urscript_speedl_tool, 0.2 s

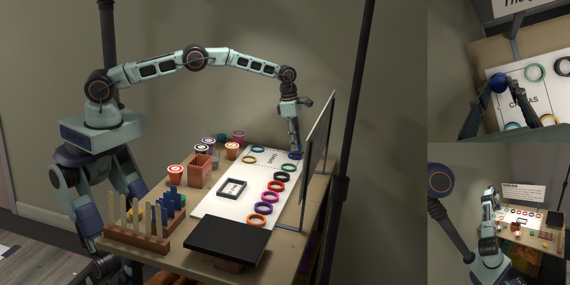R 344 703 1565, 21 97 -10, -39 -1 -92, 43. Base. Camera 775, 1 41 91, 100 -2 0

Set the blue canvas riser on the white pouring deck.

speedl(in_tool([-0.002, -0.002, 0.023, 0.00, 0.00, 0.00]), a=5)
rq_move(186)
set_base([0.000, 0.000, 0.00])
